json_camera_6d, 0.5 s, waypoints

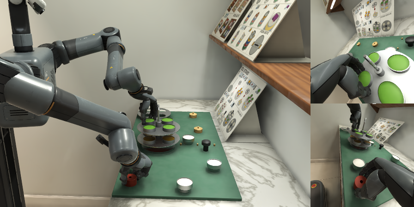R -80 241 969, -26 83 50, 65 -24 72, 36, tips 17 19 124, 26 72 125, 6 71 125, -13 40 67. L -28 64 1240, -1 96 29, -52 25 -82, 50, tips 16 -13 124, 27 -80 125, 6 -79 125, -13 -42 57. Base. Camera 561, 0 -95 -31
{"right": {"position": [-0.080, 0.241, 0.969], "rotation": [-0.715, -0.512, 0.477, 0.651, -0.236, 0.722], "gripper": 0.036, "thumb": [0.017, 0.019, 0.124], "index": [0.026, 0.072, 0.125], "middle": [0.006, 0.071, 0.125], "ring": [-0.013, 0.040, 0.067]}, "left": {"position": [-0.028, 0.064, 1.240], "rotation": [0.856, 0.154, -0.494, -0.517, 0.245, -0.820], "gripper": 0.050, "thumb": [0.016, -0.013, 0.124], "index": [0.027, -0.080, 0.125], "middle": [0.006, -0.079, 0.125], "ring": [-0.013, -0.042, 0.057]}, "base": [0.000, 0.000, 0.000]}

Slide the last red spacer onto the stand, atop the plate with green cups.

{"right": {"position": [-0.080, 0.234, 0.966], "rotation": [-0.715, -0.511, 0.478, 0.651, -0.236, 0.722], "gripper": 0.018, "thumb": [0.018, 0.038, 0.119], "index": [0.025, 0.063, 0.123], "middle": [0.006, 0.063, 0.121], "ring": [-0.013, 0.040, 0.063]}, "left": {"position": [-0.023, 0.008, 1.292], "rotation": [0.696, 0.126, -0.707, -0.716, 0.201, -0.669], "gripper": 0.057, "thumb": [0.016, -0.009, 0.124], "index": [0.027, -0.083, 0.125], "middle": [0.006, -0.083, 0.125], "ring": [-0.013, -0.040, 0.066]}, "base": [0.000, 0.000, 0.000]}
